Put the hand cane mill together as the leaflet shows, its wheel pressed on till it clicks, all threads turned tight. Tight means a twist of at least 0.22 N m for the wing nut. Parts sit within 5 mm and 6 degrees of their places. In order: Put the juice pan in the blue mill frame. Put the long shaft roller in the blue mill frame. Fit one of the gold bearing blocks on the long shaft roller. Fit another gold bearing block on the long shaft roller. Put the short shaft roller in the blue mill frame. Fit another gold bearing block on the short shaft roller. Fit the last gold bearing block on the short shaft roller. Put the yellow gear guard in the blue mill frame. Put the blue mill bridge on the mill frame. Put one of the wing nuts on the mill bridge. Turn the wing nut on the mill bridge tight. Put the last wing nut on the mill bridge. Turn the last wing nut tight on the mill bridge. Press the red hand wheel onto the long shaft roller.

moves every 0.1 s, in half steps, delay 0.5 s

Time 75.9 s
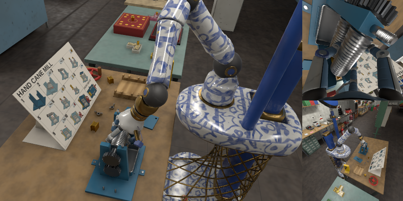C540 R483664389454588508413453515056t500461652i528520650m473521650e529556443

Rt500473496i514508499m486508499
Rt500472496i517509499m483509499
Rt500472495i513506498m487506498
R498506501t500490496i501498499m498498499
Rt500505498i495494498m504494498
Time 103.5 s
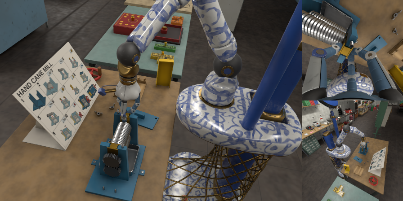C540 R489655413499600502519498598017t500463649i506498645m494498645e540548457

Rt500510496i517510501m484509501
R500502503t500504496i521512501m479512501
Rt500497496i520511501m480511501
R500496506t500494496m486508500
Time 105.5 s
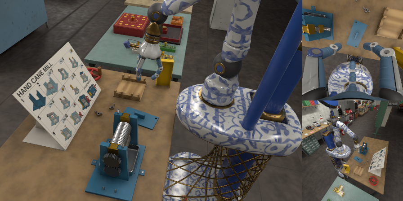C540 R504638456486599493555514582062t500461646i534519647m466519646e581535449

R536504609469540492500
R533508596455536488500
R530512593453530485500e465522636
R533518593453524485500
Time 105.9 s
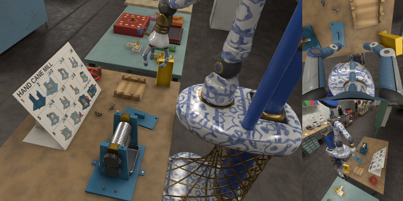C540 R514638482486599502580510559062t500461646i534519647m466519646e584535446

R535524592454520487500
R533528590456516486500
R531532587454514484500
R529536586456514483500
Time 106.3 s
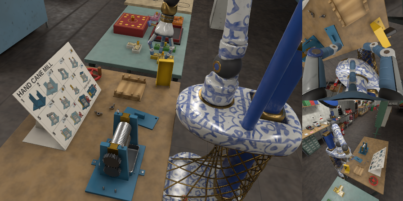C540 R522638503491597479594515530062t500461646i534519647m466519646e577535463

R527536580462512483500e489604610
R525534568470510487500
R522532550478508490500
R515528532488506492500
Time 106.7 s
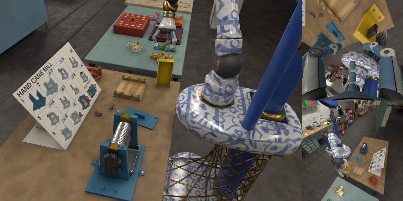C540 R529643522496585448599512511062t500461646i534519647m466519646e572546494

R508522509
R502514493499500498500
R499506490
hold
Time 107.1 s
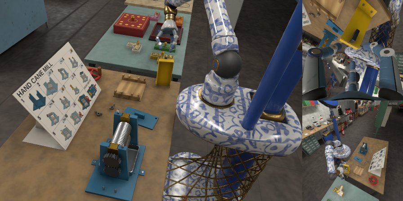C540 R535650538498568427600503500062t500461646i534519647m466519646e569568518

hold
hold
Rt500503500i488493501m512493501
Ri490495503m510495503
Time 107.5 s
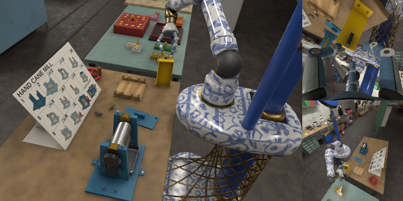C540 R536654539499565424600500498062t500461646i534519647m466519646e569575523

Ri490495503m510494503
Ri488493501m511493501
Ri486491498m514492498
Ri486492497m514492497
hold
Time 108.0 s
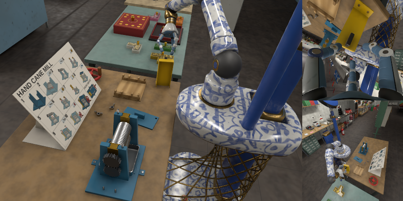C540 R536654539499565424600500499054t500462646i529517648m471517647e568575523

hold
hold
hold
R498512491
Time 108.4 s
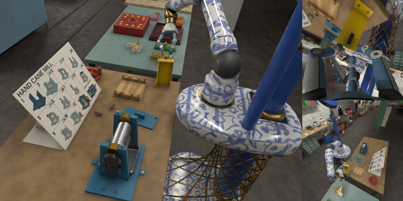C540 R536654539499565424600500499032t500464646i515509649m484509648e568575523

R497526481
R498534473
R498534467
R499530469
R500524473
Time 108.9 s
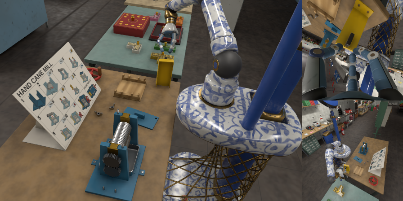C540 R536654539499565424600500499021t500464646i509505647m491505647e568575523

R500518479
R499512487
R499506493
R500502497
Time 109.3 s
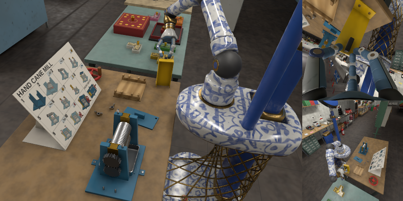C540 R536661534499565424600500499021t500464646i509505647m491505647e568574522

hold
hold
Rt500518501i495497497m505497497
hold
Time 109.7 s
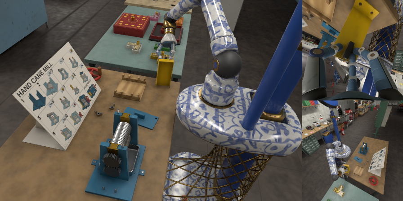C540 R536665529499565424600500499021t500464646i509505647m491505647e567573522

Rt500517500m504498498
Rt500514498
Rt500520495m504498498
Rt500523492i496496497m506495496
Rt500525489i493492495m508490494
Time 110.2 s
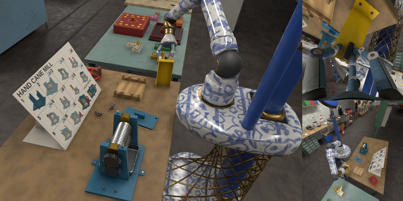C540 R536665529499566424600500499018t500467647i508505647m492504646e567573521

Rt500524486i491486492m511485491
Rt500523484i489480489m512479489
Rt500521485i488477487m511476488
Rt500520485i489475485m511475486
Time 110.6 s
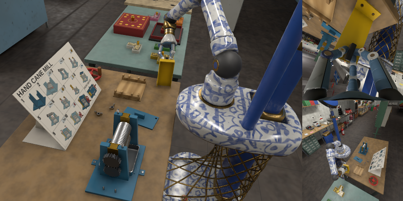C540 R536665529499565424600500499009t500481649i507506646m493506646e567573521

hold
R500498500
R500486500
R500470500
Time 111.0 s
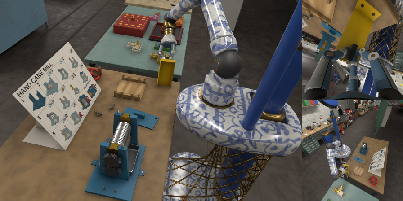C540 R536665529499565424600500498008t500484648i506508646m494508646e567573521

R500452500e511476485
R500436500e513470481
R500428500e510468478
R500428500
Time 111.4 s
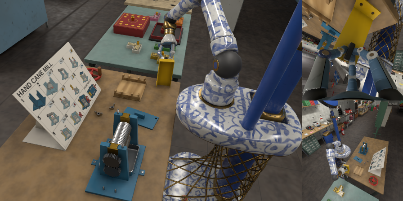C540 R536665529499566424600500499007t500477647i507501645m494501645e567573521

R500438500
R500450500
R498466501
R500478500
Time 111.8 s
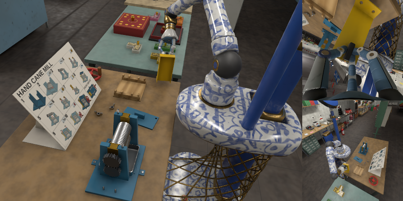C540 R536656529499566425600500498008t500477647i507501645m495501645e569568518

R500488500500498500500
hold
hold
hold
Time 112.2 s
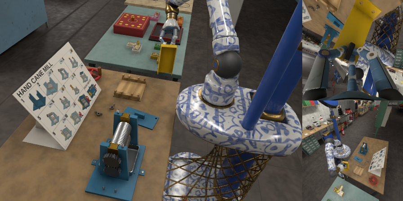C540 R536642529499566425600500498008t500477647i507501645m495501645e570562514

B501503500
B503512500
B505526500
B508538501
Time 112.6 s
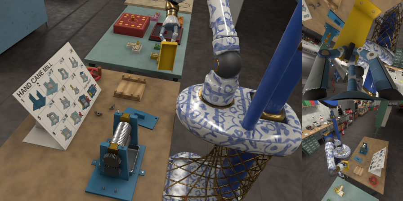C540 R536640529500566425600500499008t500477647i507501645m495501645e570561513

B510548501
B511554500
B512557500
B512557501
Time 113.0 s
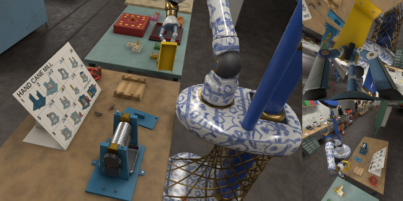C540 R535640528500566425600500499008t500477647i507501645m495501645e569562511

B511552501
B510545500
B508535500
B505522500
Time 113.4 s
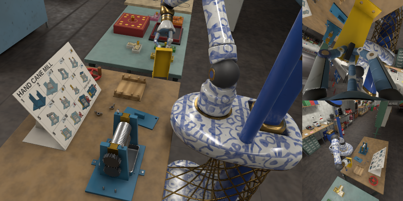C540 R527640509500566425600499499008t500477647i507501645m495501645e562562493

B502509501
hold
hold
hold
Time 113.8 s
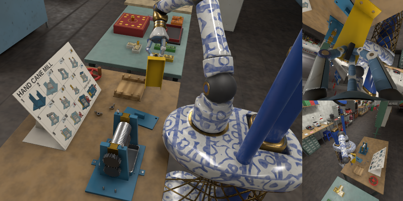C540 R518640487500566425600499500008t500477647i507501645m495501645e552562471

hold
R494492490503498503500
R483484475505494506500
R473474457509488511500
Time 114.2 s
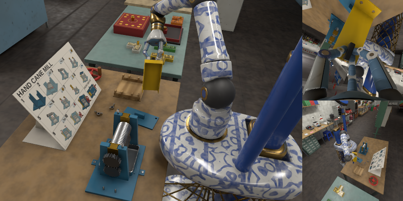C540 R515640482500566425600499500008t500477647i507501645m495501645e550562466

R463466445513482515500
R451454428518476521500
R442446412522470526500
R439442405525462529500
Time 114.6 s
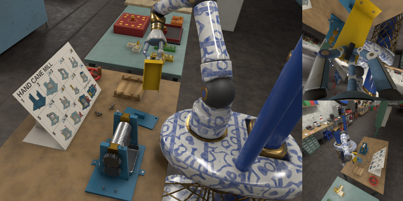C540 R515639481500567425600500500008t500477647i507501645m495501645e550561465

R439444405528458529500
R439444405528454529500
R440444404528452526500
R445450402527450522500
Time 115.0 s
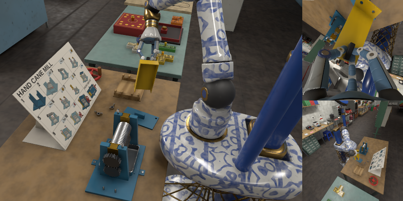C540 R507633470502574432598511514008t500477647i507501645m495501645e549551453

R451456397528448520500
R461466394530444516500
R469474392530440513500
R475484392530438511500
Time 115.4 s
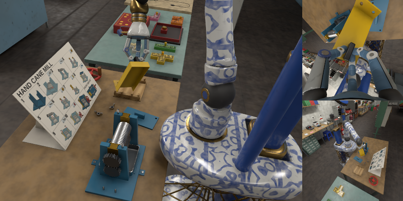C540 R494621449503587450585524547008t500477647i507501645m495501645e550540432

R482492391531436508500
R488496389528438502500
R490496387527440498500
R490498387527440495500e451508516
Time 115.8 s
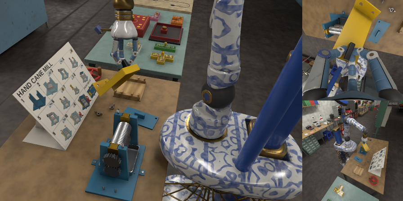C540 R484613428506596473556520581008t500477647i507501645m495501645e553536415

R491500386526440491500e420518524
R490500387525442486500
R488502386527442482500
R489504393526442478500
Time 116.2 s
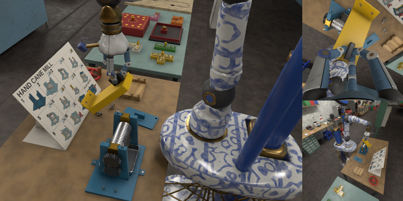C540 R480611405508600499511500599008t500477647i507501645m495501645e554535407

R491508402526442475500
R493520413528444471500
R496536419525448468500e435566395
R497568429524452466500e461560388
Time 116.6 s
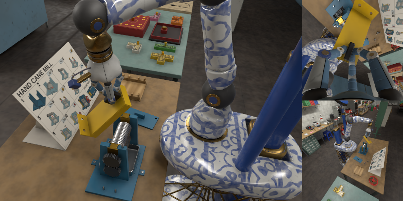C540 R478611381510596524466480592008t500477647i507501645m495501645e538539411

R498596443521458469500e478558392
R500610466518464471500e488552413
R501608486515470474500e491548431
R502596499513474475500e485548452
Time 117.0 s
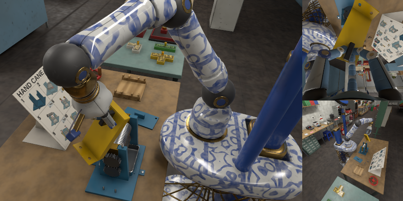C540 R476612360512587548427474564008t500477647i507501645m495501645e514552397

R501582502511480480500e486546462
R501568502505488488500e494532471
R503554503502494496500
R502536506
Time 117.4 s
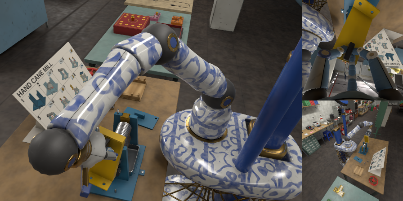C540 R475631349513574566407487534008t500477647i507501645m495501645e508566375

R501522504
R500510503
hold
hold
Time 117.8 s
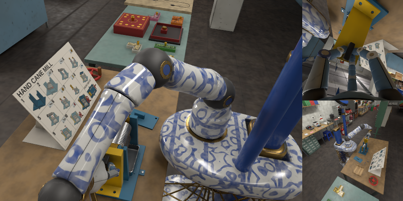C540 R475649349513566574402499519008t500477647i507501645m495501645e505575366

hold
hold
R498500510506504500500
R493502519510508499500
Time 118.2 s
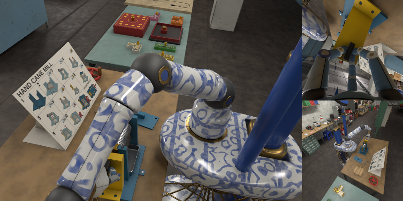C540 R475655350513565575402499518008t500477647i507501645m495501645e504577365

R495506525507506499500
R502506527
R503506519
R501510507
R498512501
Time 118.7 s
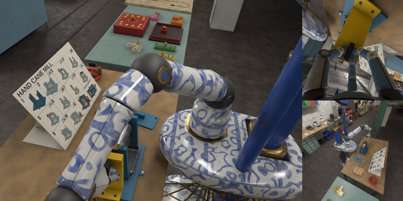C540 R475655350514565575402498519008t500477647i507501645m495501645e504577365

R500510500
R500506500
hold
hold
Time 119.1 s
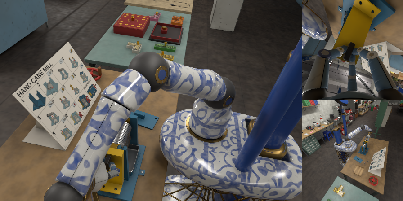C540 R475657356516562577402498522008t500477647i507501645m495501645e503577366

hold
R501506502
R501512502
R500512500
